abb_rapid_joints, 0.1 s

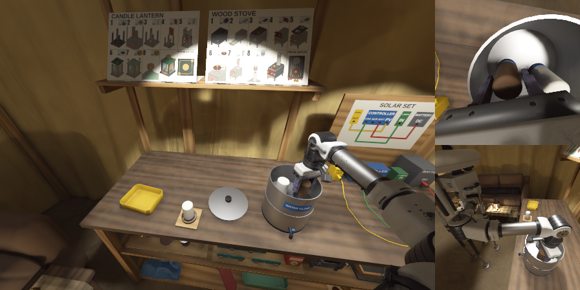R joints 58 98 -90 83 -82 91 -7, 797 -161 179, -1 0 -100, -54 84 1, 58. Torso joints 664. Base. Camera 255 29 677, 80 27 -54, 32 -95 0
MoveAbsJ [58.1,98.0,-90.4,83.3,-81.6,91.1,-7.3], vmax, fine, tool0;
g_MoveTo 58.0;
Set_torso [664.0];
Set_base [0.0,0.0,0.0];

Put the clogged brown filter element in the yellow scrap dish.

MoveAbsJ [58.1,99.1,-91.6,83.6,-80.6,89.9,20.2], vmax, fine, tool0;
Set_base [-0.1,-0.1,0.0];
